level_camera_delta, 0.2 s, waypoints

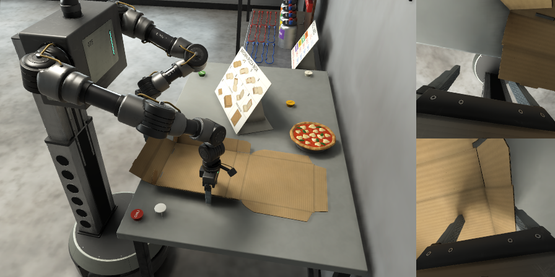R 11 1006 931, 0 100 -3, -23 -3 -97, 99. L -272 986 1294, 1 100 5, -23 5 -97, 110. Base. Camera 1022, 0 62 78, 100 0 0

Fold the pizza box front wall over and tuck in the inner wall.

R500512500494500502496 L516488497484503505501 B500500500
